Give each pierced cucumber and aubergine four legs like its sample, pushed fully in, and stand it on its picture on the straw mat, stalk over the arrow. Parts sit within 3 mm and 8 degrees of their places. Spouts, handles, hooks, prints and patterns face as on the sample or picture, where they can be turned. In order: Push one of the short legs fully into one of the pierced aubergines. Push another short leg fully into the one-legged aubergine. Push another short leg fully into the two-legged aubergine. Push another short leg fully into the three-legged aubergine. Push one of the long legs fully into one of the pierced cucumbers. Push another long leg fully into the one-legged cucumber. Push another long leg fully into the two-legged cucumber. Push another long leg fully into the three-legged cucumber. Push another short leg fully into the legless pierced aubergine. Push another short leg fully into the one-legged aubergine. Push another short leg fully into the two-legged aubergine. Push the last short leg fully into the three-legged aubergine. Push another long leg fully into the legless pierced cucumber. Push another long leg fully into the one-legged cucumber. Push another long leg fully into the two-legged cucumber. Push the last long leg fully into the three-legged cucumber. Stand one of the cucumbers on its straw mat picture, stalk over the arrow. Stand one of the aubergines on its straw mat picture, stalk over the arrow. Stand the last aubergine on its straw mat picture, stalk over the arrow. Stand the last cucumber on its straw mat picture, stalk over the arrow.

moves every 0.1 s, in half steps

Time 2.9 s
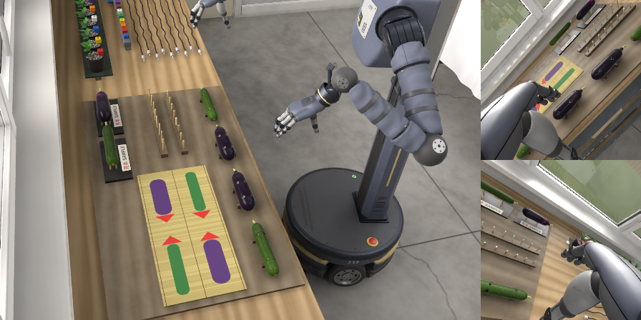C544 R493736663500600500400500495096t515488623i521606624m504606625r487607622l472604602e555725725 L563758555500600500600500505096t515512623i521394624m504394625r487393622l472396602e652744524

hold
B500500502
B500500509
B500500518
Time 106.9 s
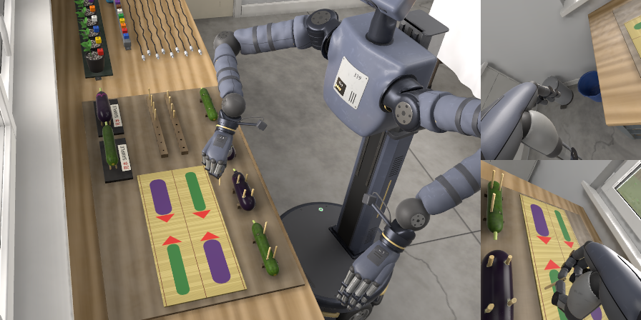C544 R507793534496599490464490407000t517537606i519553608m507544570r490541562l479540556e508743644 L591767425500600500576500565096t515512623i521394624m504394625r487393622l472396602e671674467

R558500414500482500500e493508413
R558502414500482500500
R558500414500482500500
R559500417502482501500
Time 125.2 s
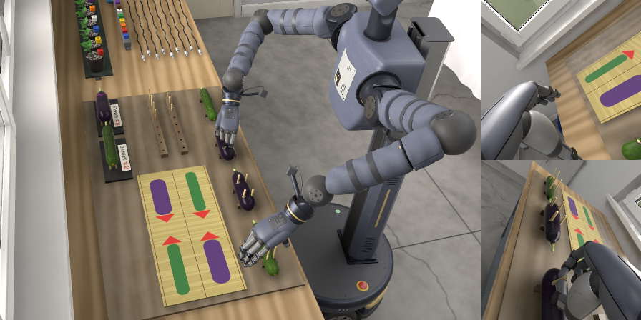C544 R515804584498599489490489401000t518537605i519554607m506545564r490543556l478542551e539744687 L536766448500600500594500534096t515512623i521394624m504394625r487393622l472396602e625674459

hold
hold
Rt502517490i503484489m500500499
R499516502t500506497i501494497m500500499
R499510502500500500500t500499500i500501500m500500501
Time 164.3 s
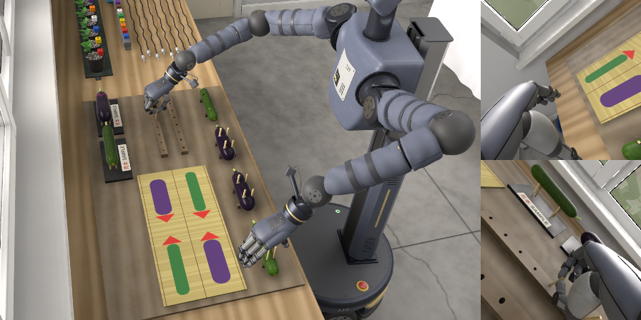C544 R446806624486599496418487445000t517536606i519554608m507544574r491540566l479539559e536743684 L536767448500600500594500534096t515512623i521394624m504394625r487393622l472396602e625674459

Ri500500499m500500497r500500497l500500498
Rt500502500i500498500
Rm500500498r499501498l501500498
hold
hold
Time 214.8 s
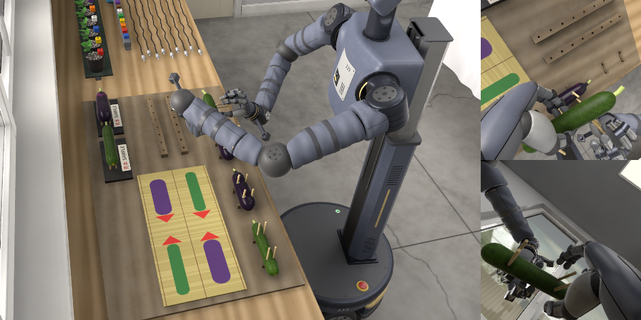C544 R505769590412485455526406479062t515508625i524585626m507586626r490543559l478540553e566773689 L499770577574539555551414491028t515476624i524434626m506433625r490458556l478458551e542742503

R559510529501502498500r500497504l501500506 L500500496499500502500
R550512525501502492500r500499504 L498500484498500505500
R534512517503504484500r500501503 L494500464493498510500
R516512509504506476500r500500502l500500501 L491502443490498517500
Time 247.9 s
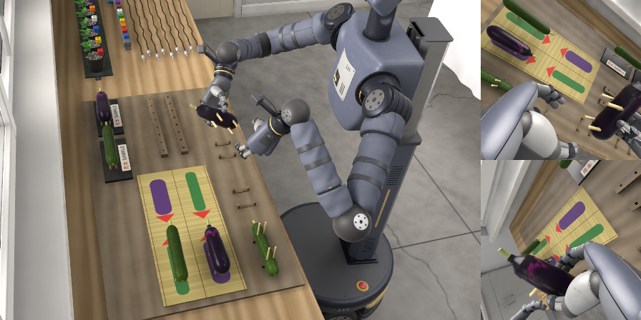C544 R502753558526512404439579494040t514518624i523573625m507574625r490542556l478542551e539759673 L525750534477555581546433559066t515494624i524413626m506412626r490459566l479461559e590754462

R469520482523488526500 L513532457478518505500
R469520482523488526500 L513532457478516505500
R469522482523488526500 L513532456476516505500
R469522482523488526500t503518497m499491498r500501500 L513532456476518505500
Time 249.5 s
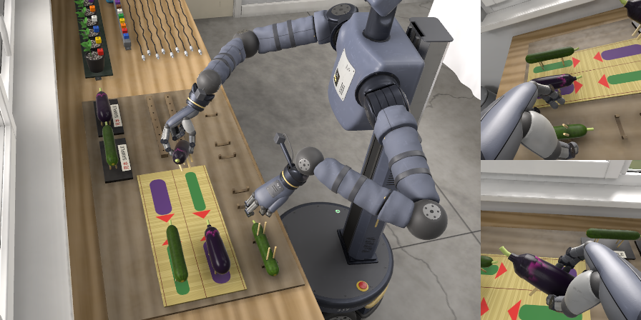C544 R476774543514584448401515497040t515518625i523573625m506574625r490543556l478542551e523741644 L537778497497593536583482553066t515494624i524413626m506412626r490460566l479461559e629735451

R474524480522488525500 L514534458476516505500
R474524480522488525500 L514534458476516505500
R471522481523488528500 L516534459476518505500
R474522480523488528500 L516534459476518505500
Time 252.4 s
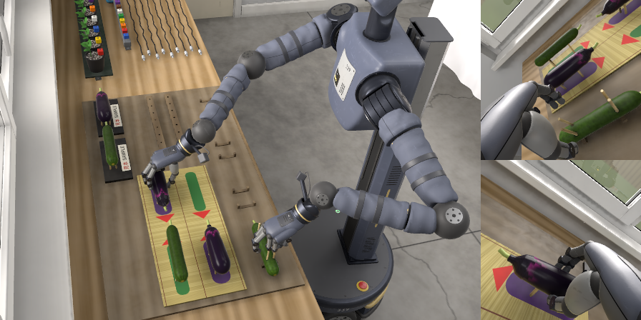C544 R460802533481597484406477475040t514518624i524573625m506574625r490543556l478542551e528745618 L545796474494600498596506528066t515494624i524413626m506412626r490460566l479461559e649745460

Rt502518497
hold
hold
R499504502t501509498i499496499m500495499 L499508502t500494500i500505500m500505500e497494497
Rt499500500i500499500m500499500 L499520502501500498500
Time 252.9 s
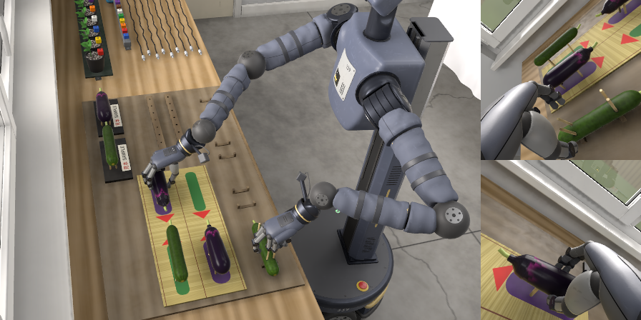C544 R460802533481597484406477475041t515517624i524573625m506574625r490543556l478542551e528745618 L545797475495600498596506528061t515491624i524415626m506415626r490460566l479461559e648745460

R500504500t500499500i500502500m500502500 L500534500500500496500m500505500
Rt500498500i500503500m500503500 L498544499498500495500t500495500i500505500m500505500
Rt500497500i500504500m500504500 L498548499498500495500t500496500i500505500m500506500
R500500500t500493500i500508500m500508500r500499502l500499501 L500544500t500496500i500505500m500506499
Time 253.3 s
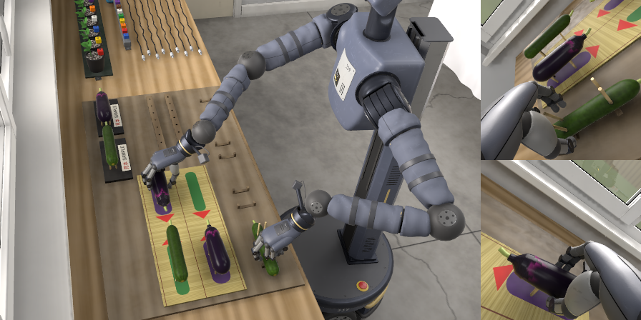C544 R460803533481597484406478475048t514514624i524577625m506578625r490543556l478542551e528745618 L544806474499600497596502528049t515485624i524421626m506422626r490460566l479461559e646746459

R502492501t500486500i500515500m500514500r500497503l501497503 L500534500t500496500i500505500m500506499
R503482503t501489500r500498506l500499504 L500522500498500499500t500496500i500505500m500506500
R505472504499500502500t501494500r500499504l500499503 L499512502t500496500i500506500
R506462507l501499506 L500506500500500500500t500496500i500506500m500505500
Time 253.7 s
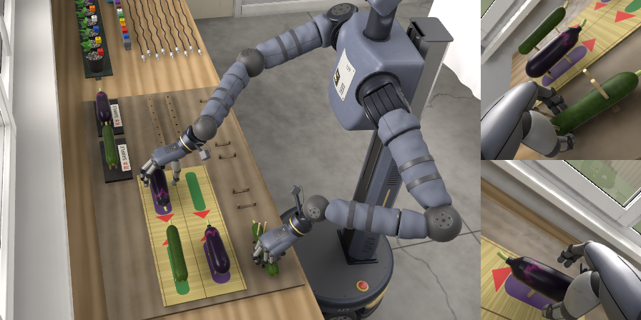C544 R461798533481597484406477475073t515502625i524591625m506591625r490540561l478540555e527744620 L544811474499600496596502528038t515481624i524428626m506428625r490460566l479461559e645748460

R509452509r500500502e483474523 Lt500496500i500506500m500505500
R511446509r500500502 L502500501t500496500i500501500m500501500
R510454507r500500502 Lt500496500
R506468505r500500502 Lt500496499i499505499m500504499
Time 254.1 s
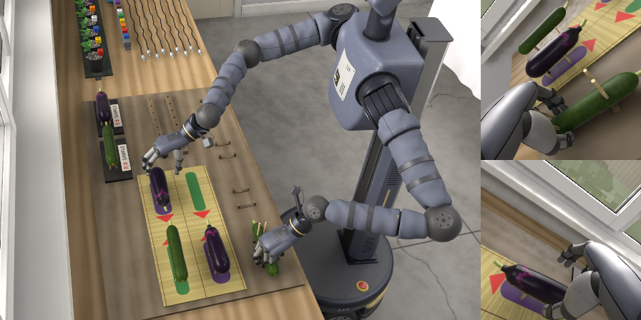C544 R463788535480597484406477475073t515502625i524591625m506591625r490540564l479539559e524739625 L544811474499600496596502528034t515478624i524429626m506429626r490460566l479461559e645748460

R504484502r500500502 Lt501487497i499511498m500509497r500499498l500500498
Rr500500502 Lt502478494i498515496m499514495r500500497
Lt502477493i498515496m499514495r500500497l501500497
Lt502476493i498515496r500500497
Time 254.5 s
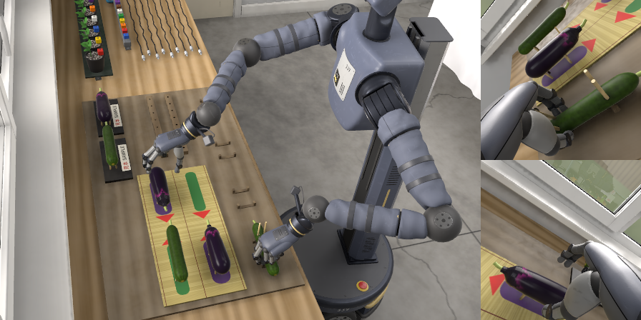C544 R463787535481597484406477475073t515502625i524591625m506591625r490540566l479539559e524738625 L544811474499600497596502528029t515476624i524432625m506432625r490460563l479461557e645748460

Lr500500497l501500497
Lr500500497
Lr500500497l500500498
Lr500500497l500500498
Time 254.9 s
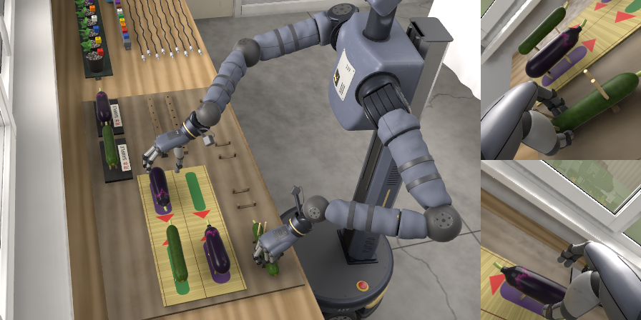C544 R463787535481597484406477475073t515502625i524591625m506591625r490540566l479539559e524738625 L544811474499600497596502528029t515476624i524432625m506432625r491460559l479461554e645748460

hold
hold
R500502500 Lr499499499l500499499
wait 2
R502498501 Lt502476493r500499499l500499499
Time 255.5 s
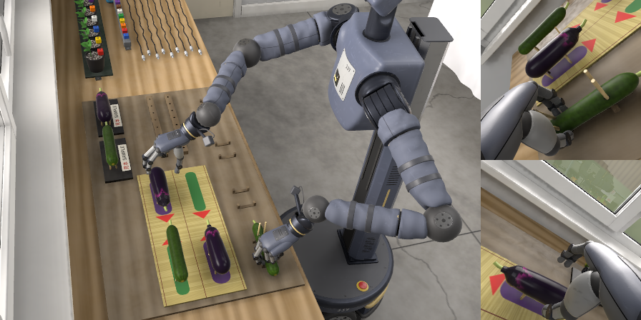C544 R463788535481597484406477475073t515502625i524591625m506591625r490540566l479539559e524738625 L544811474499600497596502528029t515476624i524432625m506432625r490459557l479460552e645748460

R504498502496500498500t500501500i500499500m500499500 L502494501
R502498505494500495500t500508500i500496500m500496499r500500499l500501499 L502484501
R505500509487500490500t500503500m500497500r500500501l500501500 L500470500r500498499l500499499
R509500513478498486500t500506500i500496500m500497500r500500499 L499452502502500501500e499474488
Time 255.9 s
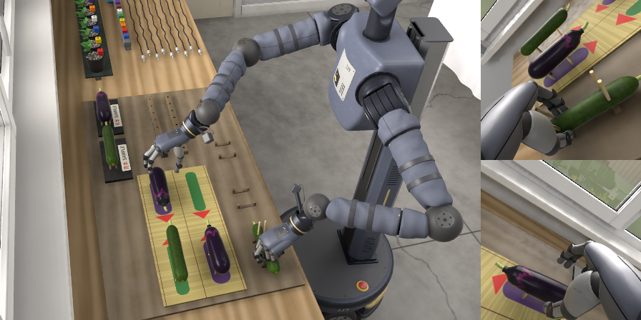C544 R464787536485597479405480476066t515507625i524588625m506588625r490540566l479539559e524739628 L545808474499600497596502528029t515476624i524433626m506432625r490458556l478459551e645747460

R512502517471496481500t500499500i500499500m500499500r500500501l500500501 L493446510506498501500
R511502518470498480500 L485454519512496503500
R511502518470498480500i500501500e504518550 L474468528520494505500
R514504517469496477500e506518549 L467484538528492506500
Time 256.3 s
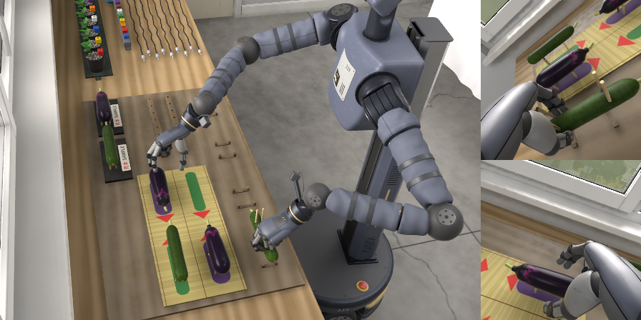C544 R467788538499591458403489478065t515507625i524587625m506587625r490540566l479539560e524744639 L541798478497600505595501531029t515476624i524433625m506432625r490457556l478458551e643744458

R514504517469496477500e508520545 L462492544533490509500
R513506519468498479500e510524542 L461494548535490509500
R511504518468498479500 L461496548536490508500
R514506517469498477500 L461496548536490508500
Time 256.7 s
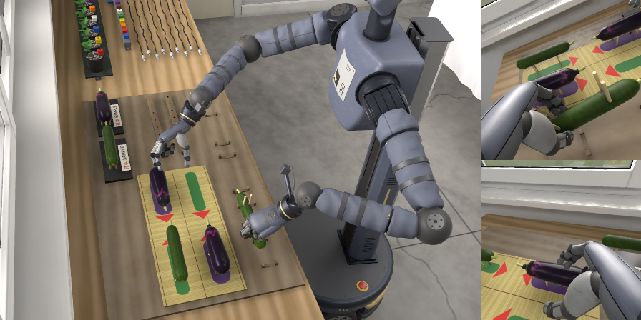C544 R470788541512579441403498477065t515506625i524587625m506587625r490540566l479539560e526748648 L534797488491596527593499537029t515476624i524433625m506432625r490457556l478458551e637749457

R515506516469496477500 L462496546535490509500
R515506516470496480500 L462498546535490509500
R512504517470498480500 L463498547533490509500
R514506517469498477500 L463496549533490509500
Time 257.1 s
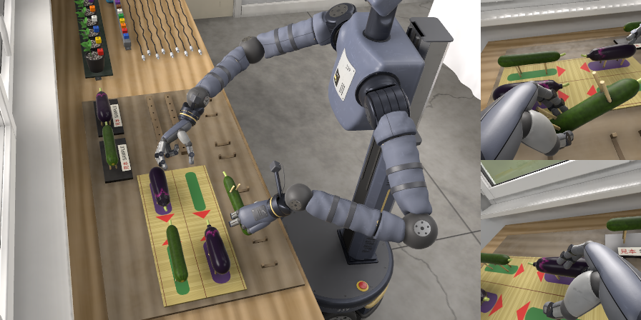C544 R474789544527558423404510474065t515506625i524587625m506587625r490540566l479539560e530754654 L524796500481583552590493543029t514476624i524433625m506432625r490457556l478458551e632759462

R514506517469498477500 L463498549536490508500
R515506516468498479500 L461498548536490508500
R516506514468496479500 L463500549533490509500
R516508514469496477500 L463500549533488509500
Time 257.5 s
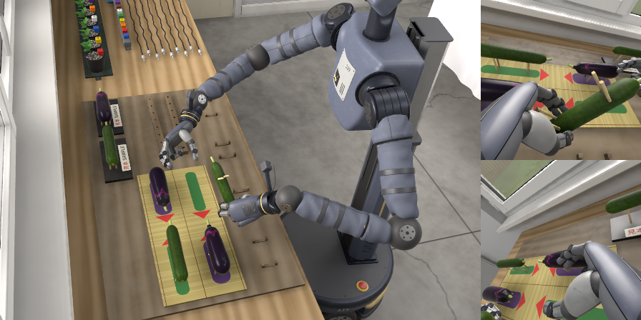C544 R477789547536533413407519469065t515506625i524587625m506587625r490540566l479539560e536764657 L515796512472566570587486547029t514476624i524433625m506432625r490457556l478458551e628770470

R516506514469496477500 L463500549535488509500
R516508514468498479500 L463498549535490509500
R517508512468498479500 L463498549533490509500
R517508512468496479500 L464500552534490507500
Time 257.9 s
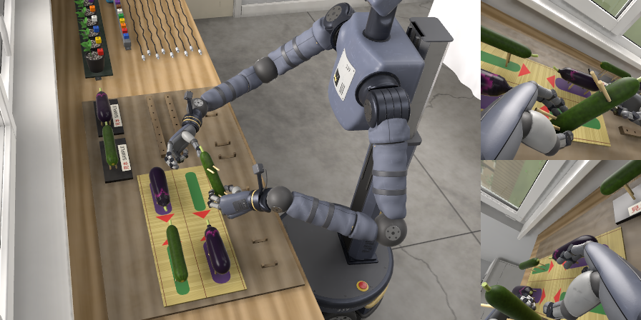C544 R481790550541505409411526462065t515506625i524587625m506587625r490540566l479539560e545774653 L506795523463544582584479550029t514476624i524433625m506432625r490457556l478458551e623781481

R517506512470496480500 L464500550534490507500
R517506512471498481500 L465500548532490508500
R513506510475498482500 L469500539527492508500
R510504507482498487500 L479500528520494505500
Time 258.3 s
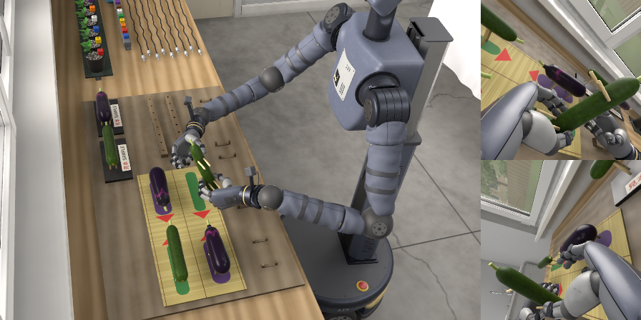C544 R484790553542480411416530454065t515506625i524587625m506587625r490540566l479539560e551780649 L498794533455521587582472549029t514476624i524433625m506432625r490457556l478458551e619789493

R505502502490500493500 L488500517510496502500
L497498507504498502500
hold
hold
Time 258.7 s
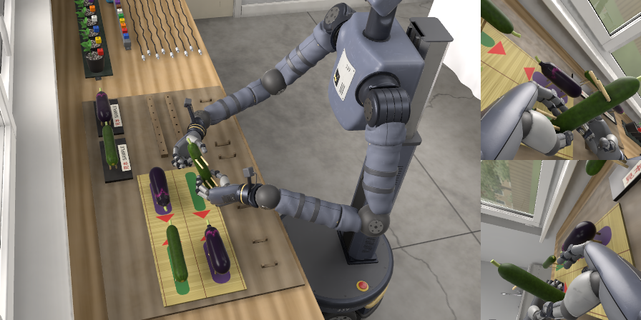C544 R485790553541475412417530453065t515506625i524587625m506587625r490540566l479539560e552781648 L496794535453516587582470549029t514476624i524433625m506432625r490457556l478458551e618790496

hold
R504496491502498501500t500504500i500495500m500495500
R510492483
R517488468504500502500t500504500i500495500m500495500
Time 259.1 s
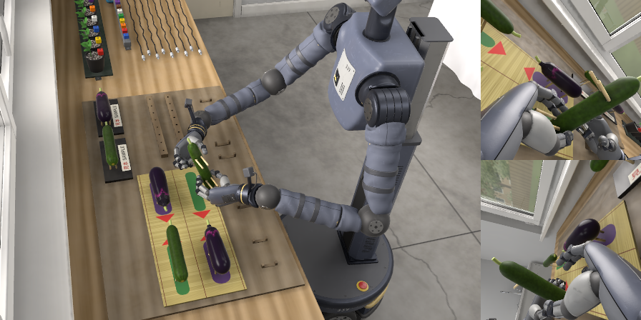C544 R486789551542476412417530452058t515509625i524583625m506583625r490540566l479539560e552781647 L496794535453516587582470549029t514476624i524433625m506432625r490457556l478458551e618790496

R521486459507500503500t500504500i500495500m500495500e496498500
R522484455t500504500i500495500m500495500e494494499 Lt504475492m500511497
R521486459505500502500t500504500i500495500m500495500e494496495
R517490466t500504500i500495500m500495500e497500492
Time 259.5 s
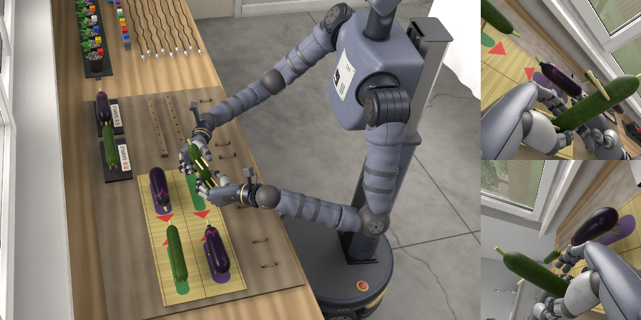C544 R491786541543481412417530453048t515514625i524577625m506577625r490540566l479539560e551780647 L496794535453517587582470549029t515476624i524433625m506432625r490457556l478458551e618790496

R511494476t500504500i500495500m500496500
R506498487t500504500i500495500m500496500
R504498495t500504500i500495500m500496500
Rt500505500i500495500m500496500
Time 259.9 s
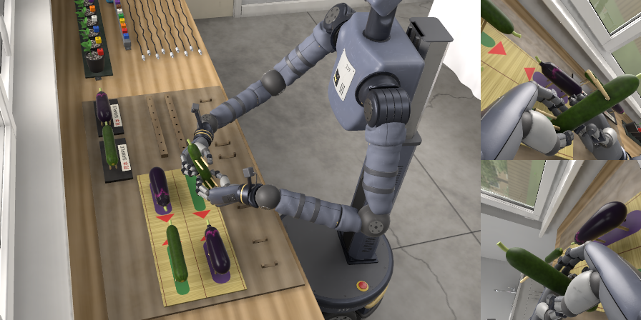C544 R492786539543481412417530453038t515519625i524571625m506572625r490540566l479539560e551781645 L496794535453517587582470549029t515476624i524433626m506432626r490457556l478458551e618790496

R500500500t500505500i500495500m500496500
Rt500505500i499500500m500496500
Rt499505500i500501500m500495500
Rt500504499i500497499m500499499r500500499
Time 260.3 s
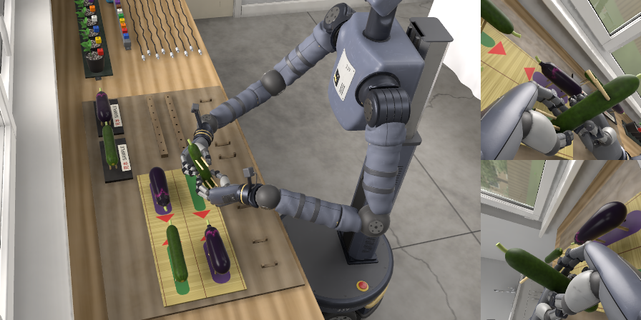C544 R492786539543481412417531453032t515522625i524570626m506569626r490540566l479539560e551781645 L496794535453517587582470549028t515476624i524433626m506432626r490457556l478458551e618790496

Rt500510498i500493499m500496499r500500498l500500498
Rt501516496i499490498m500493497r500500497
Rt501517496m500492497r500500497l501500497
Rt501518496i499490498m499491497r500500497
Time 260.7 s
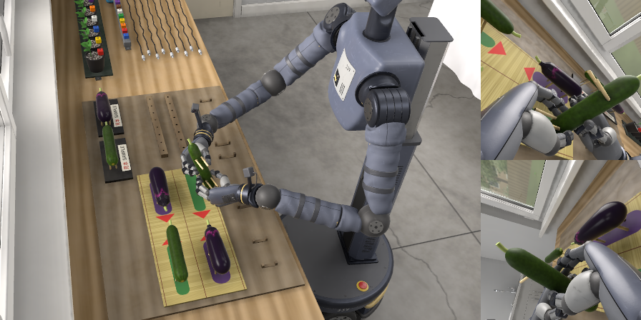C544 R492786539543481412417531453029t515524624i524568625m507568625r490540563l479539557e551781645 L496794535453517587582470549028t515476624i524433626m506432626r490457556l478458551e618790496

Rr500500497l501501498
Rr500500497l501500498
Rr500500497l500500498
Lt502482495i499510497m499509497
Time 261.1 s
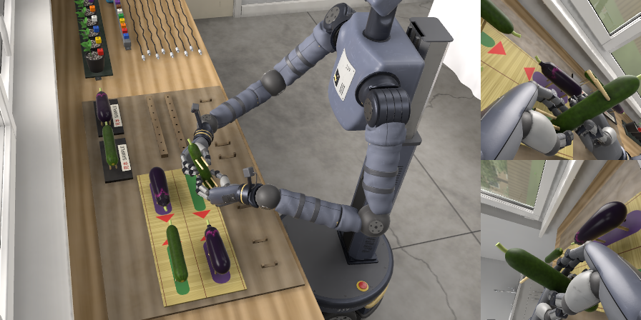C544 R492786539543481412417531453029t515524625i524568626m506568625r490540560l479540554e551781645 L496794535454517587582470549029t515476624i524433626m506432626r490457556l478458551e618790496

Rt502518495r500501497l500500498 L501500498t501494499i500503499m500503499
Lt500501500i500499500m500499500
Rl500501498 L501500498t500502500i500498500m500498500
L502498496t500502500i500497500m500497500
Rr499501499l500501499 L506498492t500503500i500496500m500496500
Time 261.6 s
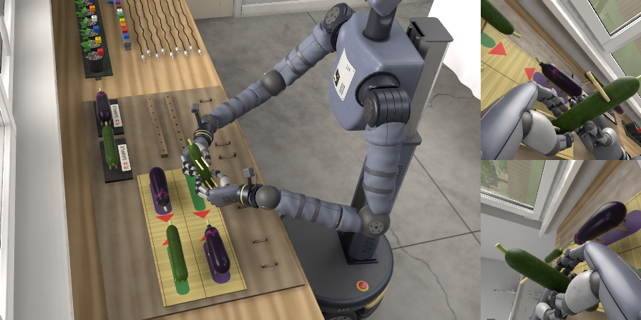C544 R492786539543481412417531453029t515524624i524568626m506568625r490541557l479540552e551781645 L496794535453516587582470549033t514478624i524431626m506430626r490457556l478458551e618790495

L510496483t500510500i500488500m500488500r500502504l500502504
L519494467t501515500i500484500m500484500r500501504l500501503
Rr500501499l500501499 L526492452r500502507l501502506
R500498500502500501500 L530488443498500499500l501500503
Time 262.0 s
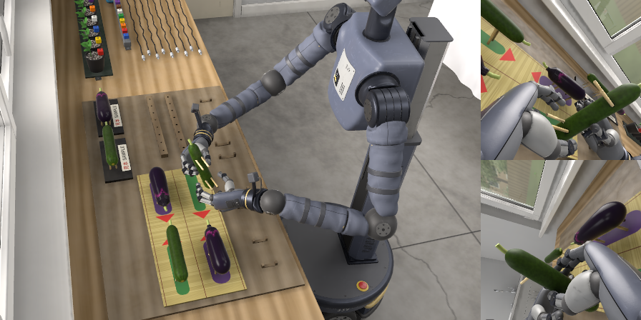C544 R492786539543481412417531453029t515524624i524568626m506568625r490542557l478541552e551781645 L499793530453517587582470549058t515490624i524417626m506416626r490458559l478459554e622787489

R500496500505500504500 L531486442496502498500t500502500r500500503l500500503
R499496502514498508500 L528484449492504499500r500500502l500500502
R497494503521498512500 L521482459486506498500r500500502
R497492503526498516500 L513482466477508496500
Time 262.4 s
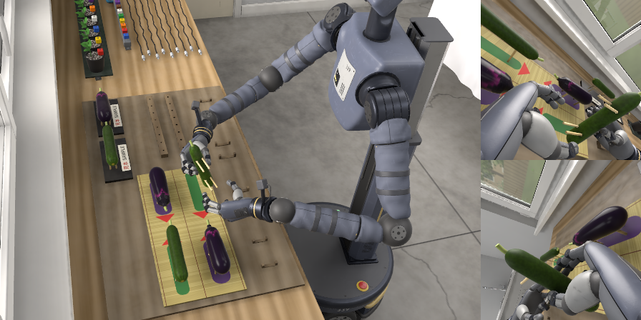C544 R492786539544492411416530455029t515524624i524568626m506568625r490542556l478542551e548777649 L506789517456523587582472549066t515494624i524413626m506413626r490459564l478460558e628779478

R497492501531498518500 L510480474474508495500r500500502l500500501
R497492501533498519500 L508478477472508494500
R497490501533498519500 L508480477472510494500
R497492501533498519500e445420524 L506478476472510494500l501501501
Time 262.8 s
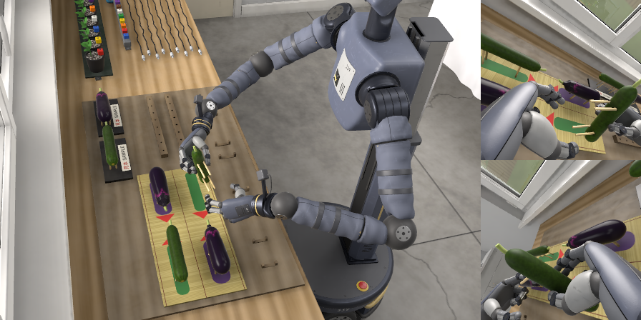C544 R491786539545519413412528461029t515524624i524568626m506568625r490542556l478542551e538766656 L508786511463542583585479549066t515494624i524413626m506413626r490459566l478460559e626771470

R496492500533498519500e448418514 L506478476472510494500
R496492500533498519500 L508478477472510494500
R498492499534498517500 L508480477472510494500
R498490499534498517500 L508478477471510496500
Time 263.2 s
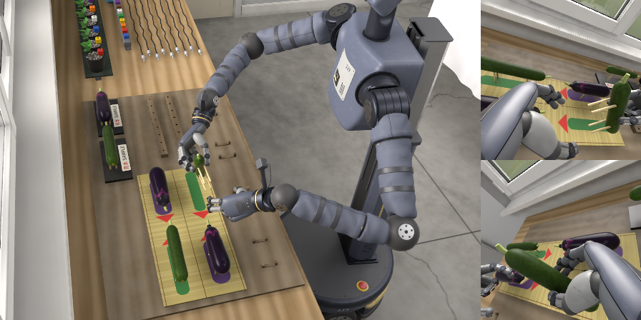C544 R490785539541546422409524466029t515524624i524568626m506568625r490542556l478542551e528749657 L510782506471560574587485546066t515494624i524413626m506413626r490459566l479461560e624762463

R499492497533498519500 L507480479471510496500
R499492497533498519500 L507480479472510494500
R498492499533498519500 L507480479472510494500
R499492497531498518500t503518495i498490497r500501500 L507480479472510494500
